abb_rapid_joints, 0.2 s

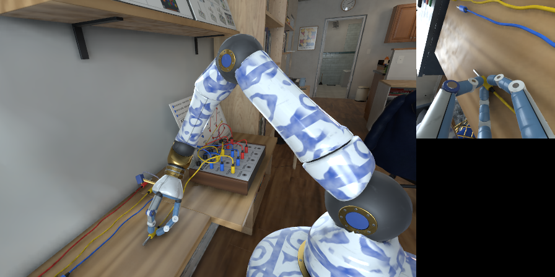R joints 11 43 2 105 50 60 36, 492 101 16, -9 71 -70, 10 -69 -71, 11, tips 0 -13 145, 12 4 147, -14 5 146. Torso joints 523. Base. Camera 120 356 459, 53 -76 -39, -83 -56 -4
MoveAbsJ [11.0,42.8,1.9,104.8,50.2,60.3,35.7], vmax, fine, tool0;
g_MoveTo 10.8;
Set_thumb [0.0,-12.8,144.9];
Set_index [12.1,4.5,146.5];
Set_middle [-13.8,4.6,146.1];
Set_torso [523.4];
Set_base [0.0,0.0,0.0];

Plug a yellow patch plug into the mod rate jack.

MoveAbsJ [11.0,42.3,1.8,105.0,50.1,60.4,35.9], vmax, fine, tool0;
g_MoveTo 0.0;
Set_thumb [0.0,-12.6,144.8];
Set_index [7.1,4.4,144.7];
Set_middle [-9.1,5.2,144.5];
Set_base [0.1,0.0,0.0];
